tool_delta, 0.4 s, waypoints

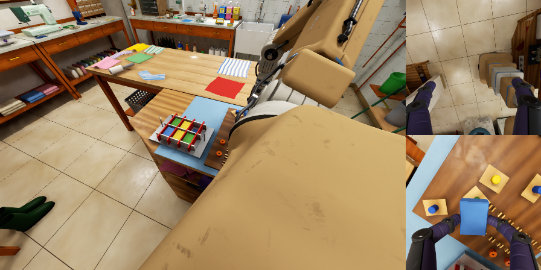R 251 456 528, 0 100 0, 26 0 -97, 41, tips 0 -29 146, 0 29 146. L -442 227 -210, 0 100 0, 50 0 87, 126, tips 0 75 146, 0 -74 147. Base. Head -60 50. Camera 567, 0 77 64, 100 0 0

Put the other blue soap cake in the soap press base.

R344484499500499445485t500514496i500480494 L500500500500500500500 B500500500
